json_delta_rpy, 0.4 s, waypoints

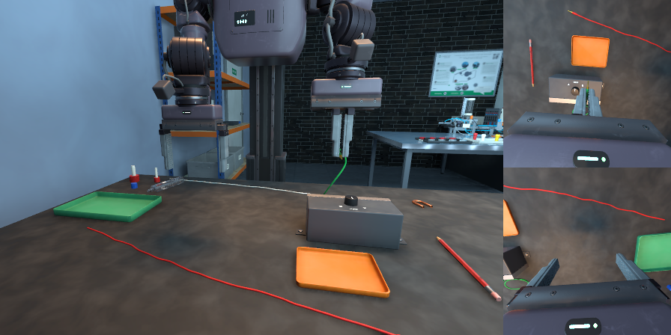R 469 -61 146, 0 0 -100, 0 -100 0, 110. L 472 222 186, 11 0 -99, 1 -100 0, 4. Base. Camera 936 159 259, -95 -20 -23, -21 98 0

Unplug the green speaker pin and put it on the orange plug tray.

{"right": {"position": {"x": -0.3, "y": -0.3, "z": 0.0}, "rotation": {"roll": 0.1, "pitch": -0.1, "yaw": 0.0}}, "left": {"position": {"x": 86.1, "y": -3.4, "z": -2.9}, "rotation": {"roll": 0.1, "pitch": 5.5, "yaw": 0.0}, "grip": 0.00}, "base": {"forward": -0.2, "left": 0.0, "turn_left": 0.0}}
